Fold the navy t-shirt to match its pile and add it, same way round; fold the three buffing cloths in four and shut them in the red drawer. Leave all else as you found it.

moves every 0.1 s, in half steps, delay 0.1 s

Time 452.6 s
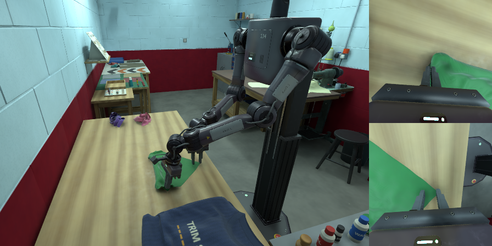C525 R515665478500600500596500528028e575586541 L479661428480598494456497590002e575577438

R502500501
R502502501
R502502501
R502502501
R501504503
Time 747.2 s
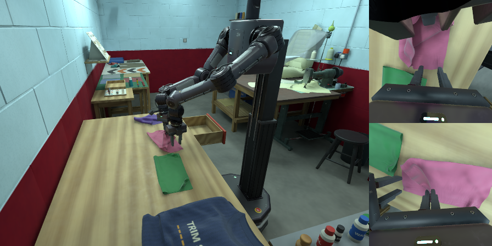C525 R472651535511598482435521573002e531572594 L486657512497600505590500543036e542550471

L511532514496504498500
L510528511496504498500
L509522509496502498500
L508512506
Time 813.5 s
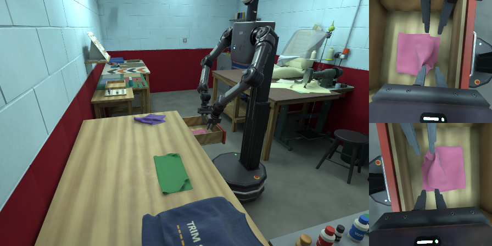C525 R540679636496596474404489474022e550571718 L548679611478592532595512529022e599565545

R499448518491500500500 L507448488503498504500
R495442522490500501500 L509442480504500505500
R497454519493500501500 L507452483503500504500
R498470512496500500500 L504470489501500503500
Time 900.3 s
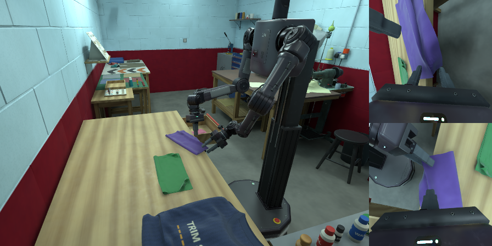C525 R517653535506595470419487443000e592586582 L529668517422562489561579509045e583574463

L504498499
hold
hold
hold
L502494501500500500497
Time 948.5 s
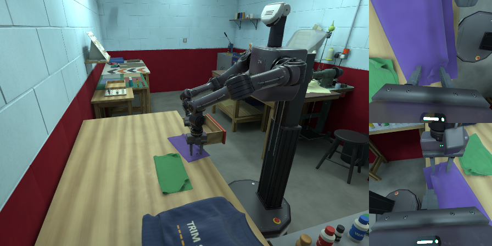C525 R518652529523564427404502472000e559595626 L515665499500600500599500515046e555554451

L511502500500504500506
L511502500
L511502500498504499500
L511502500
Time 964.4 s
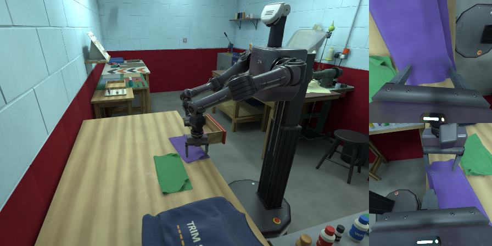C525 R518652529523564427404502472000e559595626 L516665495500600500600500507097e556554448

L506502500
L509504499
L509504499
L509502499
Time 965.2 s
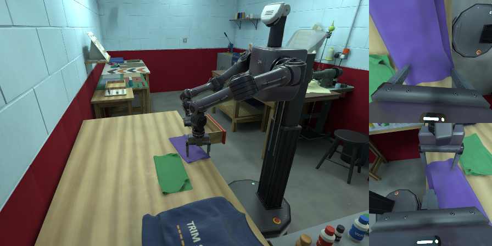C525 R518652529523564427404502472000e559595626 L517663495500600500600499507105e557553447

L504478501
hold
hold
hold
hold
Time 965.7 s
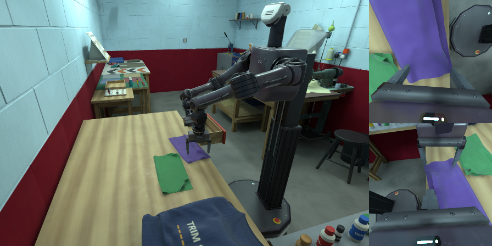C525 R518652529523564427404502472000e559595626 L517660495501600500600499507105e558551446

L500498500500498500497
L498498499500496500496
L494500498499492502500
L492502497499488502497
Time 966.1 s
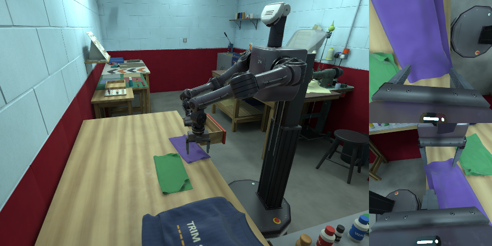C525 R518652529523564427404502472000e559595626 L517660495501600500600499509101e557551446

L492502497500488500500
L494504498500486500497
L496504499499486502500
L496504499499486502497
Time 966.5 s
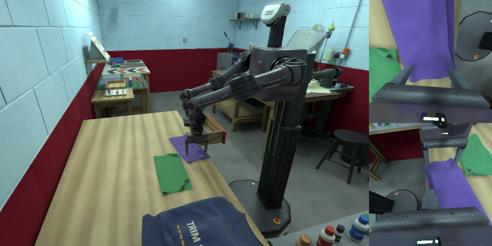C525 R518652529523564427404502472000e559595626 L515661494500600500598500519095e557553446

L497506497500486500500
L499510497500488500497
L500508500500490500500
L502506501500494500497
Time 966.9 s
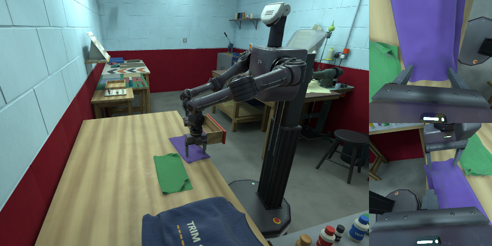C525 R518652529523564427404502472000e559595626 L514663494500600500596500529089e557554447

hold
L503498499500500500497
hold
L502498501500500500497
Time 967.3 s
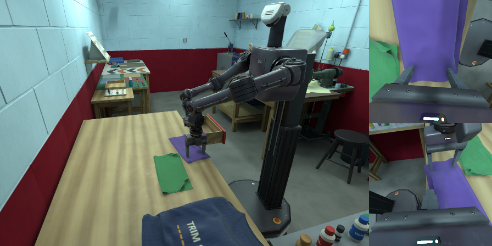C525 R518652529523564427404502472000e559595626 L514663494500600500595500531083e557555447

hold
L502500501500500500497
L503502499
L503504499500500500497
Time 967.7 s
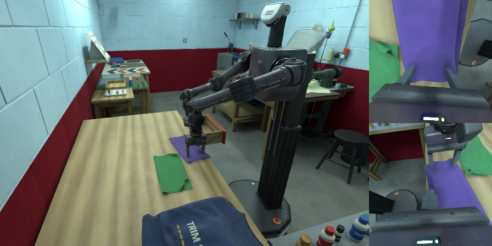C525 R518652529523564427404502472000e559595626 L514663494500600500595500531077e557555447

L503504499
L502504501500500500497
L502504501
L502502501499500502497
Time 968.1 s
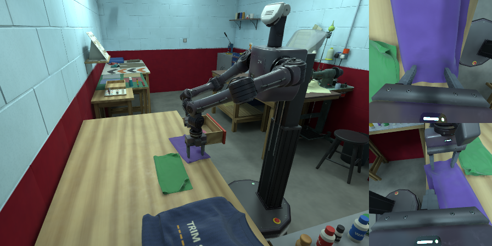C525 R518652529523564427404502472000e559595626 L514664494500600500595500531071e557556448

L502502501
L503504499500500500497
L503504499
L503506499500500500497
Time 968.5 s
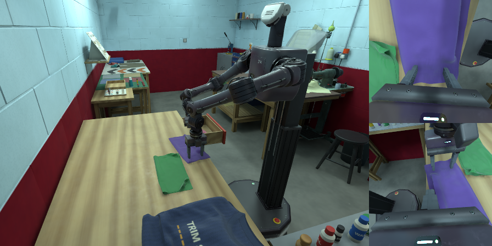C525 R518652529523564427404502472000e559595626 L514665494500600500595500531066e557556448

hold
L503498499500500500497
hold
L502500501500500500497
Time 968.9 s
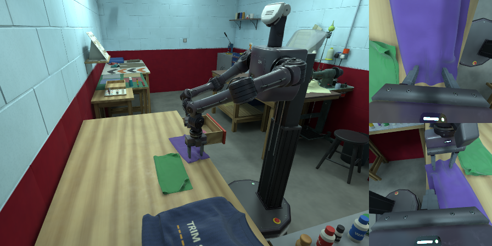C525 R518652529523564427404502472000e559595626 L514665494500600500595500531060e557556448

L502500501
L502500501500500500497
hold
L503500499500500500497
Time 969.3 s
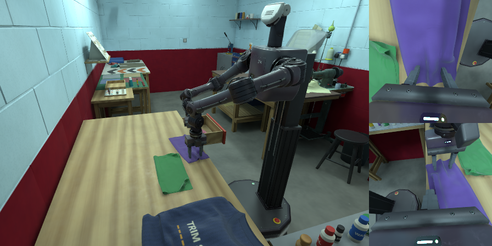C525 R518652529523564427404502472000e559595626 L514665494500600500595500531054e557556448

L503502499
L504504500499500502497
L508502501499498502500
L514502503500496500497
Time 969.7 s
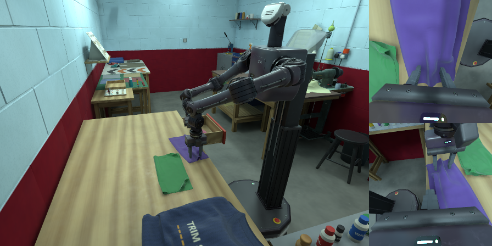C525 R518652529523564427404502472000e559595626 L514665494499600500595501531048e557556448

L517504506500494500500
L521504508500492500497
L524502509500490500500
L524502509500490500497
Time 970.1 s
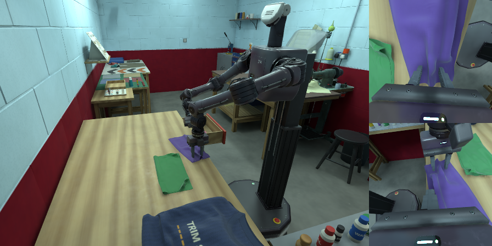C525 R518652529523564427404502472000e559595626 L517665495500600500593500536042e558557447

L523502508500492500500
L519502505500494500497
L516504504500494500500
L511504504
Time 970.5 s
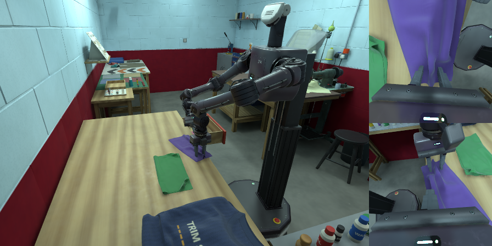C525 R518652529523564427404502472000e559595626 L521665497500600500591501541036e559558445

hold
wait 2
L502498501
hold
hold
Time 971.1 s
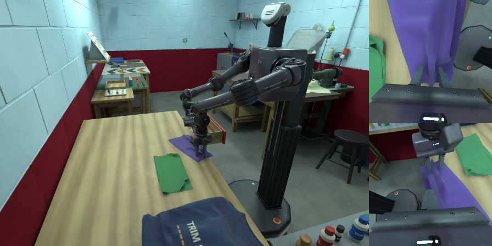C525 R518652529523564427404502472000e559595626 L521665497500600500591500542036e559558445

hold
L503500499500500500505
hold
hold
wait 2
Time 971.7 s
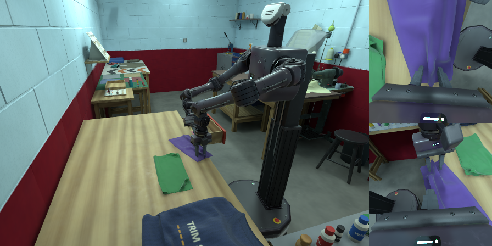C525 R518652529523564427404502472000e559595626 L521665497500600500591500542038e559558445

hold
L502500501500500500505
L506502502
L508504503500500500505
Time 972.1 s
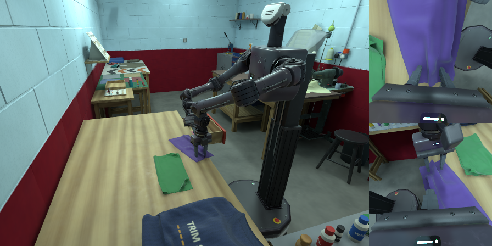C525 R518652529523564427404502472000e559595626 L521665497500600500591500542046e559558445

L510502502
L508502501500500500505
L506504502
L506502502
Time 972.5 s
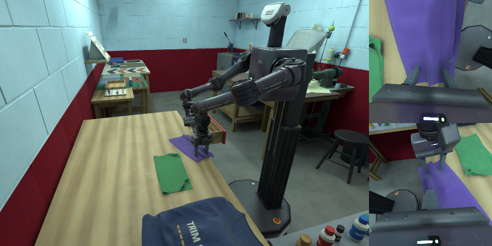C525 R518652529523564427404502472000e559595626 L522665498500600500591500542056e559558445

hold
L506502500
hold
hold
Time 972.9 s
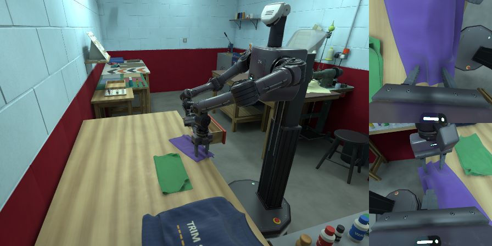C525 R518652529523564427404502472000e559595626 L523665498500600500591500542056e559558445

hold
hold
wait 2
L503492499
L503478499
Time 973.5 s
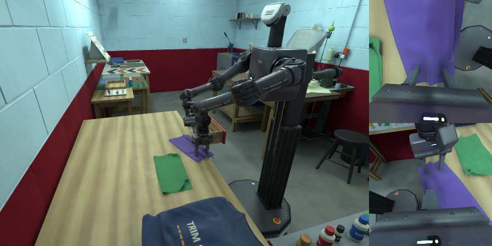C525 R518652529523564427404502472000e559595626 L523665498500600500591500542056e559558445

L502464501
L502456501
L502460501
L503470499
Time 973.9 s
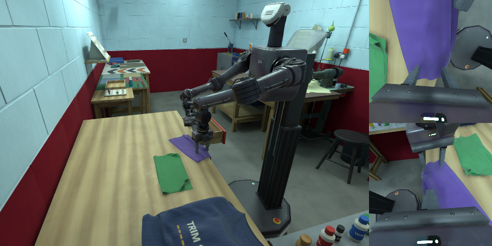C525 R518652529523564427404502472000e559595626 L523658498500600500591500542056e559555443

L500482500
hold
hold
hold
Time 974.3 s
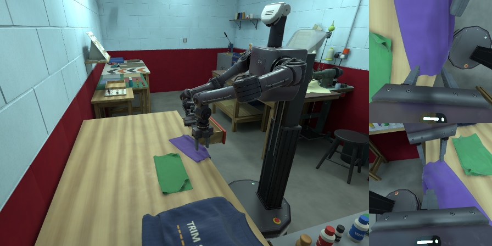C525 R518652529523564427404502472000e559595626 L523654498500600500591500542056e560553443

B500501500
B499509500
L503498499 B496523500
B494536499
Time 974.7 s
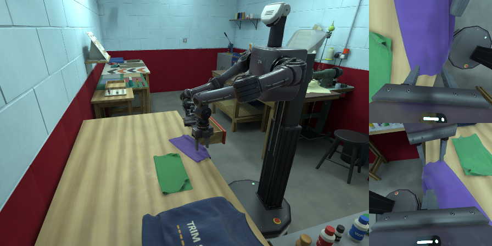C525 R518652528523564426404502472000e560595625 L523654497500600499591500542056e560553441

B494540500
B495534500
B497519500
hold
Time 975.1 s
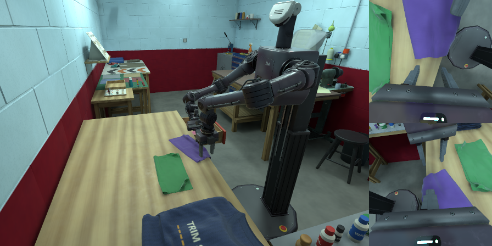C525 R523652511523565427404502472000e564595609 L528654480500600500591500542056e565553426

hold
hold
hold
hold
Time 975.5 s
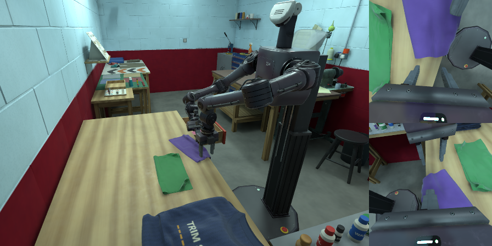C525 R522652514522564426404502472000e565595609 L528654482500600499591500542056e564553426

hold
hold
hold
hold
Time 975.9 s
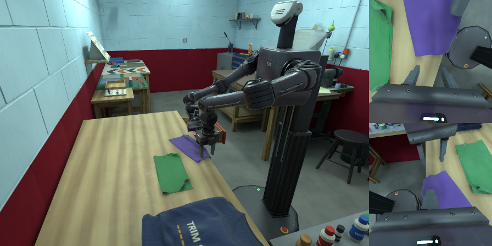C525 R523652511523564427404502472000e564595608 L528654480500600500591500542056e565553425

hold
R506494500501500503500 L503496497502500501500
R512490502504502506509 L507494494504500501500
R521486508509504512500 L508492490507498505500
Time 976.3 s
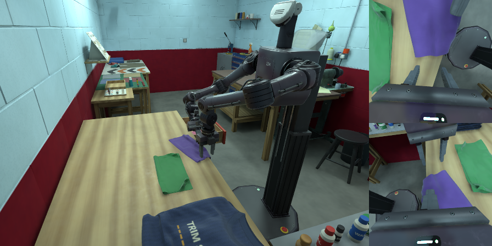C525 R523652512522564427404501472000e565595609 L528654480500600500591500542056e565553425

R528482510511506517518 L511490487509498505496
R536480513514508520500 L517484483512498507500
R539478514517508523516 L518482481514496507494
R541480515520508527500 L518484479516496508500
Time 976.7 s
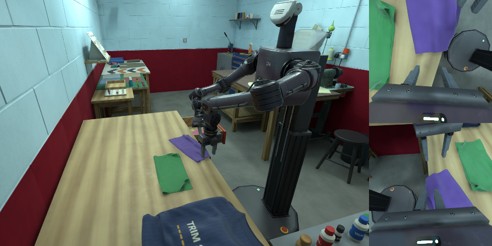C525 R529648514511572432403492476018e570595617 L530652478496600507590500543052e571552417

R539484516521510529510 L518486479518498509500
R535488515519510528500 L520486480518496509500
R531490514519508528511 L520486480516496508495
R526492511519508528500 L522488480516496510500
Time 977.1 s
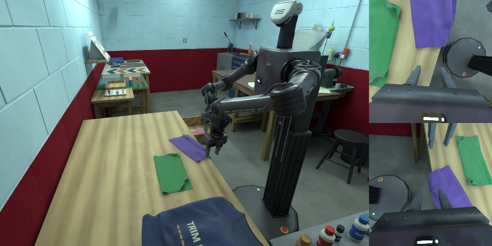C525 R537645517490582444405475481039e576593624 L534649473489598519589500546050e584552406

R524494511519510528510 L521490482517496511500
R518496509519510528500 L521492482518498509500
R512498507519510528508 L523492483516498508496
R505498504518512528500 L523494485516496508500
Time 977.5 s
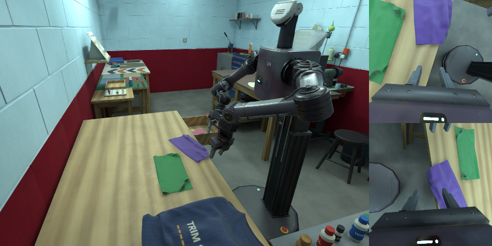C525 R542643520468585458411458482060e578594624 L538647469482593531588501548045e598552397

R499498502516516527506 L522494487516496508497
R499502496513518524500 L521496489516496508500
R499506491507520522505 L519496490514498509500
R500514489505524521500 L521498489514498509500
